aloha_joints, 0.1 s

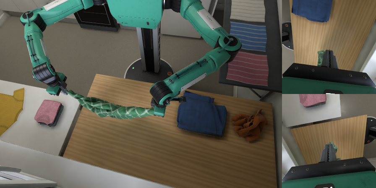R joints 93 43 -90 85 92 -92 -49, 672 -280 1130, 0 0 -100, -100 0 0, 2. L joints 91 41 -87 84 90 -94 -46, 673 259 1131, 0 1 -100, 100 0 0, 2. Torso joints 749. Base. Camera 981 314 1984, -40 -19 -90, -24 97 -9
[1.590, 0.714, -1.513, 1.472, 1.569, -1.645, -0.810, 0.02, 1.623, 0.754, -1.568, 1.475, 1.600, -1.607, -0.852, 0.02, 0.749, 0.000, 0.000, 0.000]

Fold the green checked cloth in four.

[1.590, 0.713, -1.513, 1.473, 1.569, -1.645, -0.808, 0.00, 1.622, 0.754, -1.568, 1.475, 1.600, -1.606, -0.852, 0.00, 0.749, 0.000, 0.000, 0.000]
